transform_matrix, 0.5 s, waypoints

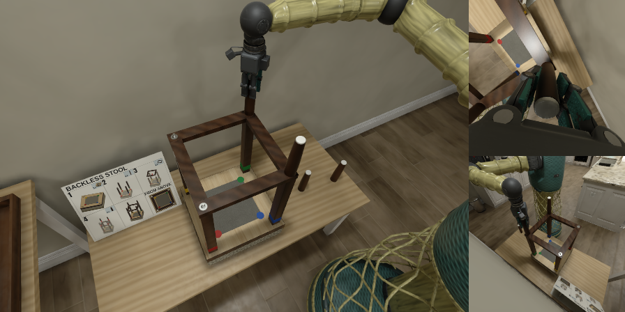R 683 -509 614, 0 0 -100, -32 -95 0, 31. Base. Camera 688 198 1181, 4 -59 -80, -100 -8 1
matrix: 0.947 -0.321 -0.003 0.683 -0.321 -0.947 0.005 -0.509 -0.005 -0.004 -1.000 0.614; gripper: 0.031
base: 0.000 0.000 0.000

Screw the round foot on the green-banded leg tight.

matrix: 0.202 -0.979 0.001 0.683 -0.979 -0.202 0.000 -0.509 0.000 -0.001 -1.000 0.615; gripper: 0.028
